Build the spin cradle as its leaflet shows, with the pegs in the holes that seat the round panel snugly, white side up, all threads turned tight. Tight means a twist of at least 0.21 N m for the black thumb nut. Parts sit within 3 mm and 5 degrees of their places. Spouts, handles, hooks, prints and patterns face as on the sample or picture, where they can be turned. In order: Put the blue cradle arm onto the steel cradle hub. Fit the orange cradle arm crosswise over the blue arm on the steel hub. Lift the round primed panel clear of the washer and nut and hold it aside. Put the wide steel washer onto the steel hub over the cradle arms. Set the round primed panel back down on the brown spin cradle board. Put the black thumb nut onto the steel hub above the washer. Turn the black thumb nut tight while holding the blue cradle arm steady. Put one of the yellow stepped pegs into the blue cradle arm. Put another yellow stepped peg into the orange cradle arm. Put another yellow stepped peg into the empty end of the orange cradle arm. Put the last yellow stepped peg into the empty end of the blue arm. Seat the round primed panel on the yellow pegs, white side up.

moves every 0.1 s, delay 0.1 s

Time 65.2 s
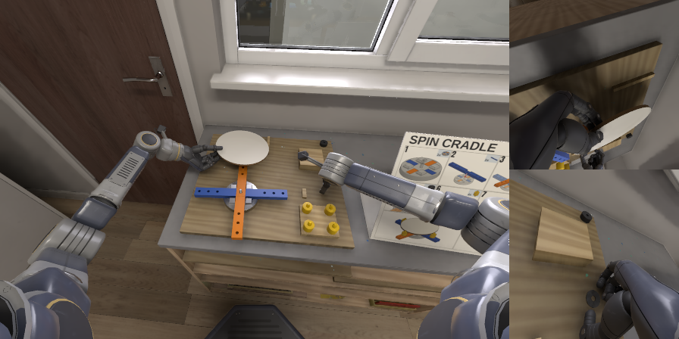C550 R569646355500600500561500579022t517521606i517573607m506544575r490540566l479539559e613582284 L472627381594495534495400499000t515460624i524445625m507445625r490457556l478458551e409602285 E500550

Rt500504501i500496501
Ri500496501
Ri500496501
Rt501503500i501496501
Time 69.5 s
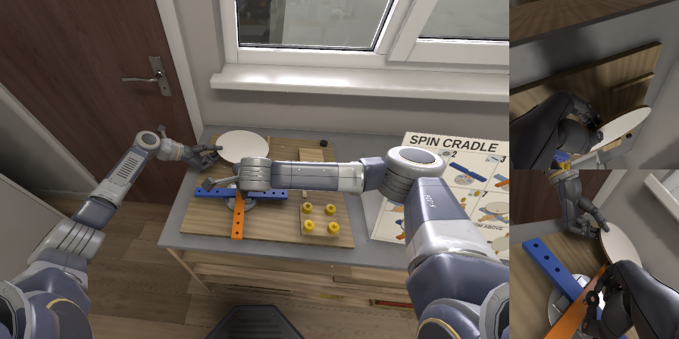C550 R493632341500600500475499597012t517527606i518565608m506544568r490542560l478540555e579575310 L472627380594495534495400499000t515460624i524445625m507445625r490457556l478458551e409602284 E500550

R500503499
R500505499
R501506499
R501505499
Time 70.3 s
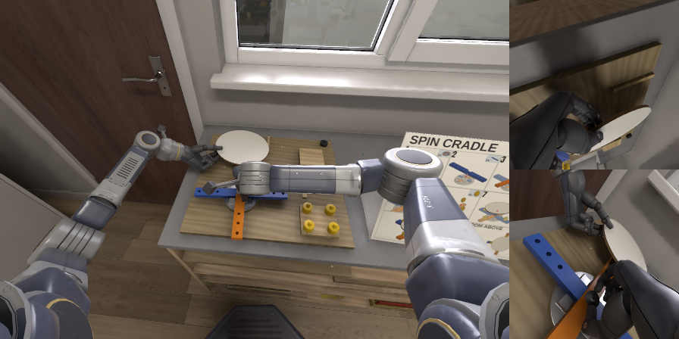C550 R493635341500600500475499597012t517527606i518564608m506544568r490542560l478540555e579576309 L472627380594495534495400499000t515460624i524445625m507445625r490457556l478458551e409602284 E500550

R501503499
R501506499
R501504499
Lt502471486m499513493
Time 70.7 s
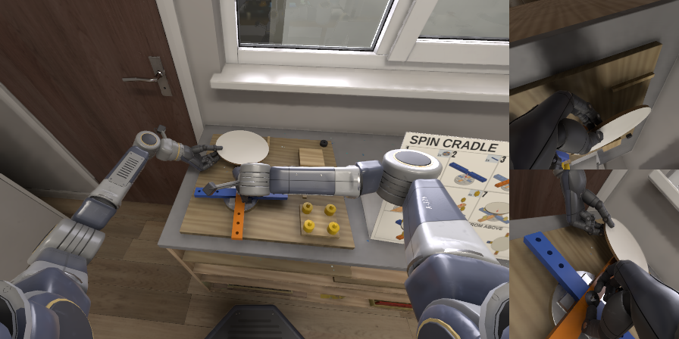C550 R493637341500600500475500597012t517527606i518564608m506544568r490542560l478540555e579577309 L472627380594495534495400499000t515460624i524445625m507445625r490457556l478458551e409602284 E500550

hold
hold
Li497509496m496514492
hold
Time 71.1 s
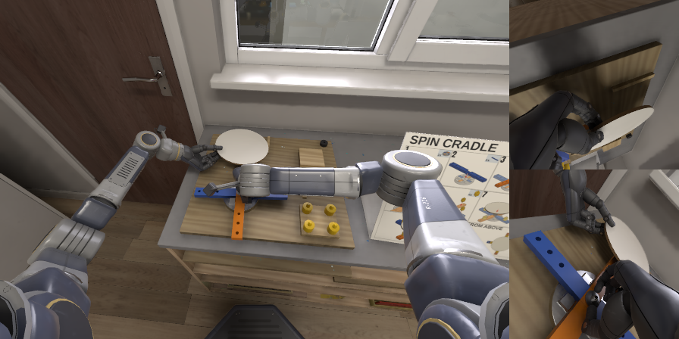C550 R493637341500600500475499597012t517527606i518564608m506544568r490542560l478540555e579578309 L472627380594495534495400499000t516460624i525445625m509445625r490457556l478458551e409602284 E500550

Ri500499500
R500499499t500499500i500501500 Li498511496m503509496
R500498499t500497500i500502500
Rt500496500i500504500
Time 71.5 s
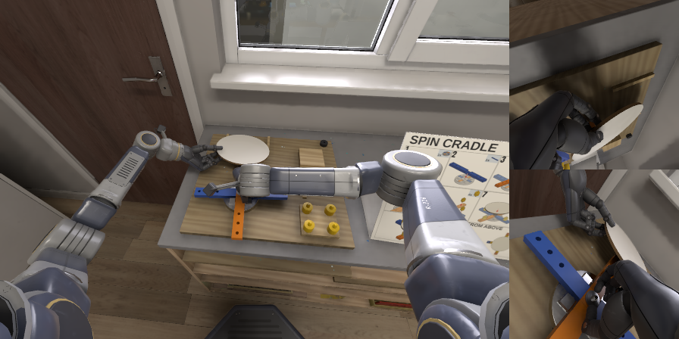C550 R493637341500600500475500597013t517527606i518565608m506544568r490542560l478540555e579577309 L472627380594495534495400499001t516460624i523444625m504445624r490457556l478458551e409602284 E500550

R501498499t499495500i499507500m500500503r500500502l500500502 Lt500472486m500512494
Rm500499504
Rt500498500m500500505
Rr500500502l500500502
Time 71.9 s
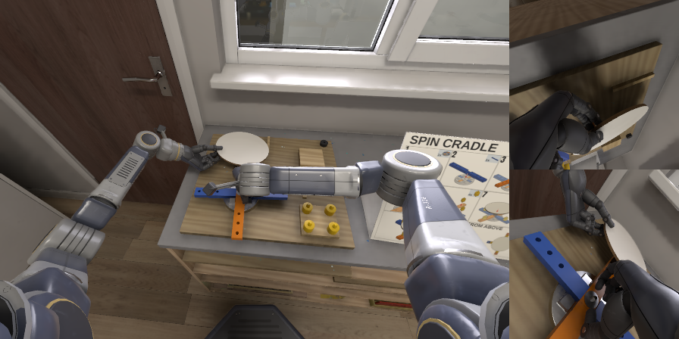C550 R493637341500600500475500597021t516521606i517572608m506543571r490542562l478540556e579577309 L472627380594495534495400499001t515460624i524444625m505445624r490457556l478458551e409602284 E500550

Rm500500502
R500494499r500500502
R501488499m500500501r500500502l500500501
R501483498
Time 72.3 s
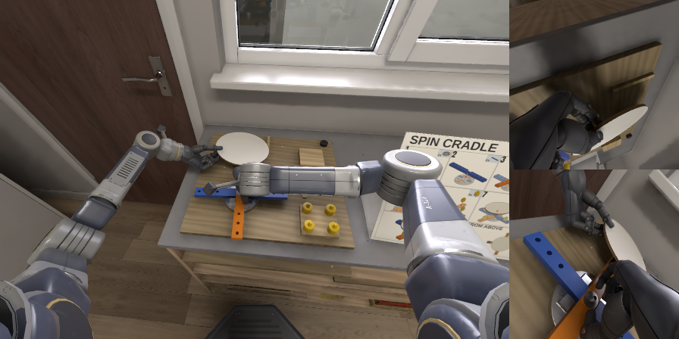C550 R493636341500600500475499597022t517521606i517572608m506544574r490542563l478540558e579577309 L472627380594495534495400499001t515460624i524444625m504445624r490457556l478458551e409602284 E500550

R501481498r500499501
R500482499r500499501l501499501
R500486499e500491502
R500492499
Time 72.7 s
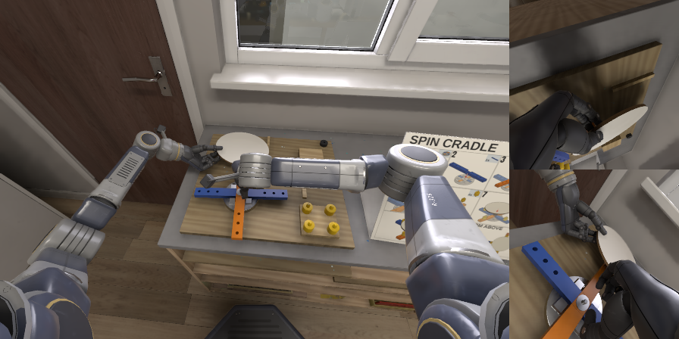C550 R493628341500600501475499597022t517521606i517572608m506544574r490541565l478540559e579574310 L472627380594495534495400499001t515460624i524444625m504445624r490457556l478458551e409602284 E500550

hold
hold
hold
Rt500499504i500504506m500500504
Rt501490513i501514514m499503522 Lt499472486i498512495
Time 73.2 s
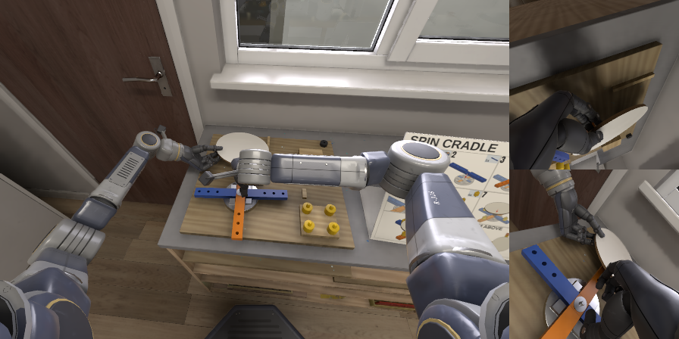C550 R493627341500600500475499597023t517521607i516573609m506544575r490541566l479539559e579572310 L472627380594495534495400499001t515460624i524444625m504445624r490457556l478458551e409602284 E500550

Rt502478517i503525516m498525542
Rt501472513i506525510m499549544
Rt500477505i506518503m501557528
Rt497488500m502537509 Li497510496
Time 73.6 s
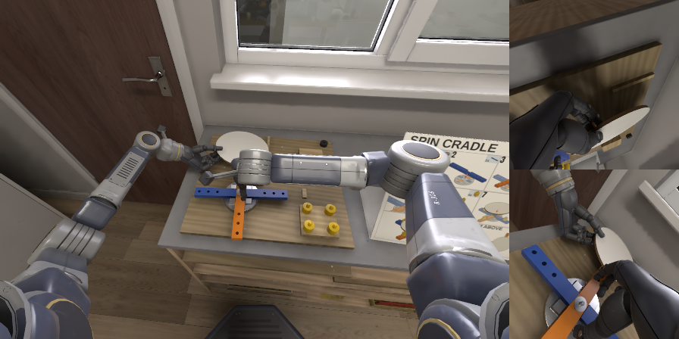C550 R493627341500600500475499597087t518493624i522603625m505587625r490541566l479539559e579572310 L472627380594495534495400499000t514460624i524445624m504445624r490457556l478458551e409602284 E500550

Rt497495498i502503499m501519500
Rt498498499
hold
R504497501t499510501i500495500m500493500
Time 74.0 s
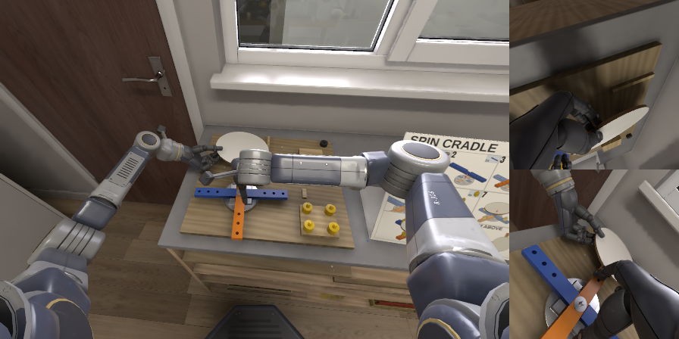C550 R493627341500600500475499597096t515488623i523603625m506606625r490541566l479539559e579572310 L472627380594495534495400499001t514460624i523444625m504445624r490457556l478458551e409602284 E500550

R512490507500502500500t500518501i500489500m500487500
R520484514500505500500t500516501m500487500
R529481521500508500500t500513500m500488500e516488496
R536483526500509500500t500515500i501493499m500488500
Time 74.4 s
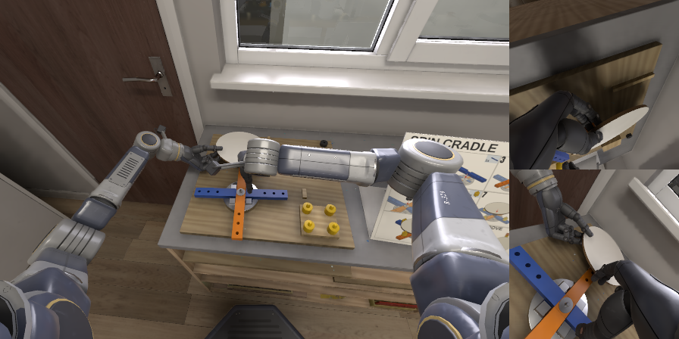C550 R499622346500600500480500598073t515504624i523592626m506593625r490540566l479539559e582571309 L472627380594495534495400499001t514460624i523444625m504445624r490457556l478458551e409602284 E500550

R539489529500510500500t500513500i501489500m500488500
R541494530500511500500t500506500i500488500m500488500
R542497531500511500500t500503500i500489500m500495500e515498492
R541499531500511500500t500502500i500495500m500495500e513497493 Li498511495
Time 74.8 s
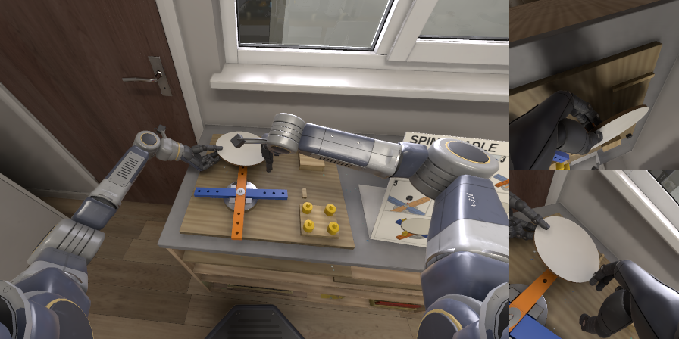C550 R519618361500600500498500600046t515517624i524579625m506577625r490540566l479539559e593568305 L472627380594495534495400499001t514460624i523444625m504445624r490457556l478458551e409602284 E500550

R541500531500511500500t500499500i500499500m501500500e511496494
R542499531500511500500t500504500i500499500m500496500r500500499l500500499
R542499532501511500500t500499500m501500500r500500501l500500501
R541500531501511500500t500504500i500497500m500498500r499500500l500500499
